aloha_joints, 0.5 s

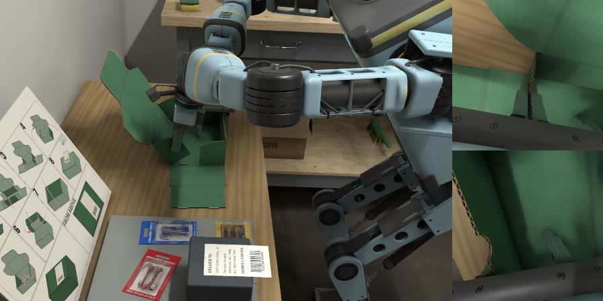R joints 124 21 -108 98 89 -65 -15, 497 -38 735, 1 14 -99, 100 2 2, 56. L joints 128 25 -105 92 -98 73 -108, 583 103 782, 21 1 -98, 3 -100 0, 3. Torso joints 304. Base. Camera 497 1166 1450, -3 -84 -54, -100 0 5
[2.234, 0.429, -1.835, 1.609, -1.716, 1.265, -1.888, 0.02, 2.171, 0.368, -1.880, 1.710, 1.560, -1.130, -0.257, 0.51, 0.304, 0.000, 0.000, 0.000]

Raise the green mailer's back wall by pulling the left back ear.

[2.239, 0.467, -1.905, 1.819, -2.022, 1.207, -1.630, 0.03, 2.147, 0.362, -1.885, 1.676, 1.577, -1.126, -0.281, 0.51, 0.303, 0.000, 0.000, 0.000]
